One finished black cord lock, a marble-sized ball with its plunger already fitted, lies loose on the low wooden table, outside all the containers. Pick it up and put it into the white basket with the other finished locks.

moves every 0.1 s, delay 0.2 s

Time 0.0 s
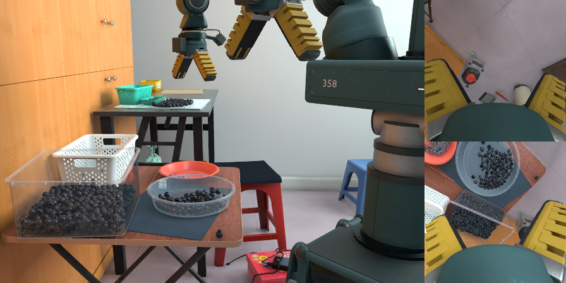C513 R488517506500600500567500426087e523392516 L521502387500600500567500426087e584398396

hold
R500502500 L500502500
R500509500e500509500 L500509500e500509500
R500517500e501517500 L500517500e500518500
R500524500e499523500 L500524500e499523500
R500526500e497524499 L500526500e498523500
R500525500e497524499 L500526500e498523500
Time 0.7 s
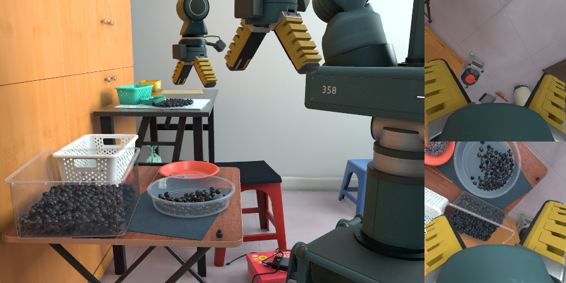C513 R488522506500600500567500426087e522396515 L521507387500600500567500426087e584402396

R500521500e500521500 L500521500e500521500
R500520500e500521500 L500520500e500520500
R500520500e500520500 L500520500e501520500
R500515500e504517501 L500515500e503518500
R500507500e506510502 L500507500e504511500
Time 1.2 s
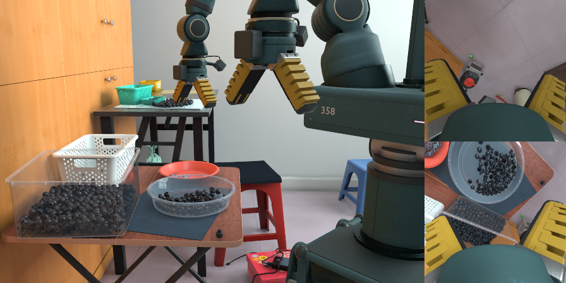C513 R488535506500600500567500426087e521408515 L521520387500600500567500426087e583414396

hold
hold
hold
hold
R502503495
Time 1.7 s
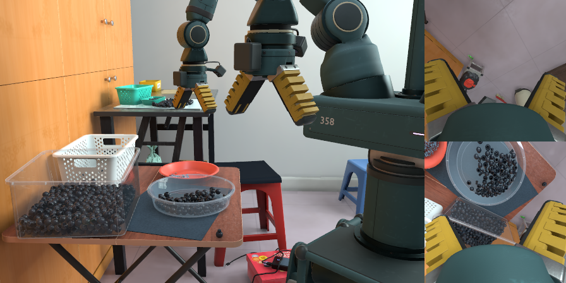C513 R488538506500600500567500426087e523413516 L521523387500600500567500426087e584419396

R504507488 L500500500
R508512478
R510517471500500500491
R512522466
R513526462500500500478
